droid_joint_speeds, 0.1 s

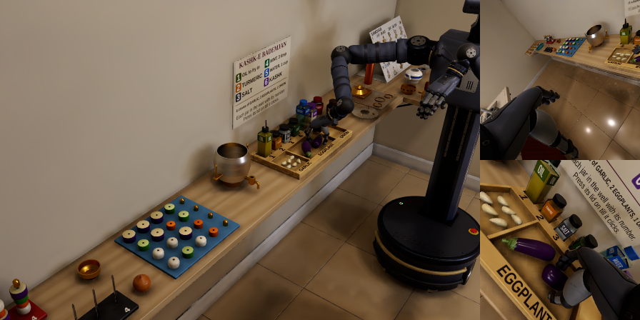R joints 69 66 -92 101 -135 91 -64, 479 -459 38, -8 -3 -100, 26 -97 0, 50, tips 15 14 125, 24 79 125, 6 79 125, -10 41 62, -22 40 57. L joints 86 18 -54 99 60 -101 45, 545 15 367, 0 0 -100, -93 37 0, 96, tips 15 12 123, 21 -106 124, 4 -106 125, -13 -107 122, -28 -104 102. Torso joints 676. Base. Camera 2284 469 1192, -68 -51 -53, -61 79 1

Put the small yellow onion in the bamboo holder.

[0.13, 0.05, 0.08, 0.11, 0.08, 0.16, -0.09, 0.47, 0.000, 0.000, 0.000, 0.000, 0.000, 0.000, 0.000, 0.000, 0.000, 0.000, 0.000, 0.000, 0.000, 0.000, 0.000, 0.00, 0.00, 0.00, 0.01, 0.00, 0.00, 0.00, 0.00, 0.000, 0.000, 0.000, 0.000, 0.000, 0.000, 0.000, 0.000, 0.000, 0.000, 0.000, 0.000, 0.000, 0.000, 0.000, 0.000, 0.000, 0.000, 0.00]
